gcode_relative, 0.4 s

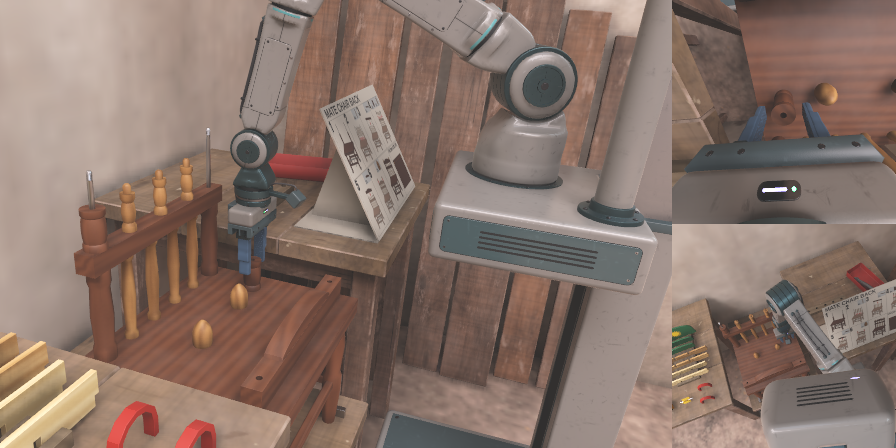R 501 114 778, 0 0 -100, 2 100 0, 52. Base. Camera 109 996 1255, 24 -90 -38, -96 -29 8

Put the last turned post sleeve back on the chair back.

G91 G1 X0.3 Y0.0 Z-8.8
